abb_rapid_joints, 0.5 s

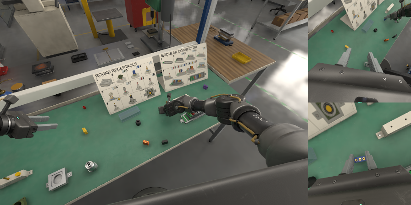R joints 54 20 -96 58 -21 -34 -73, 655 -191 39, 56 1 -83, 3 -100 0, 33. L joints 84 78 -97 123 -42 -6 -96, 477 352 342, 44 -44 -79, -71 -70 0, 50. Torso joints 940. Base. Head -11 52. Camera 124 -14 828, 61 -12 -79, -19 -98 0
T_ROB_R: MoveAbsJ [53.6,19.5,-95.5,58.4,-21.4,-34.3,-73.2], vmax, fine, tool0;
T_ROB_R: g_MoveTo 33.0;
T_ROB_L: MoveAbsJ [84.2,78.2,-96.9,123.1,-41.7,-5.6,-95.6], vmax, fine, tool0;
T_ROB_L: g_MoveTo 50.0;
Set_torso [939.5];
Set_base [0.0,0.0,0.0];
Set_head [-10.9,51.9];

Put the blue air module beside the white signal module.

T_ROB_R: MoveAbsJ [55.8,22.4,-93.3,65.7,-26.4,-38.1,-70.7], vmax, fine, tool0;
T_ROB_R: g_MoveTo 23.5;
